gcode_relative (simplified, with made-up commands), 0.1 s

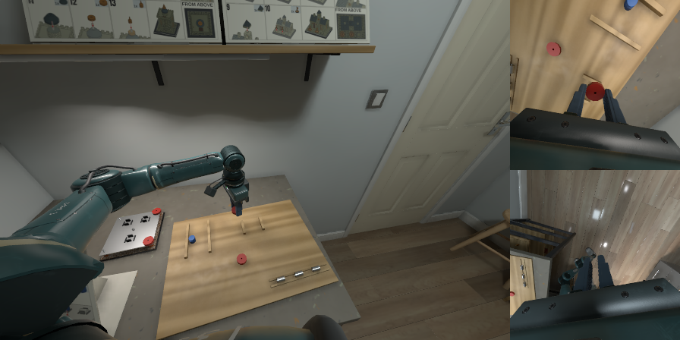R 286 -467 281, 0 -1 -100, -50 -86 1, 12. L 481 229 129, -1 0 -100, 66 75 0, 32. Base. Camera 112 29 591, 77 27 -58, 33 -94 0

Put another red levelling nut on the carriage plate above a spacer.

T2 G91 G1 X0.5 Y23.4 Z1.5 A0.2 B0.0 C3.9 S21.8
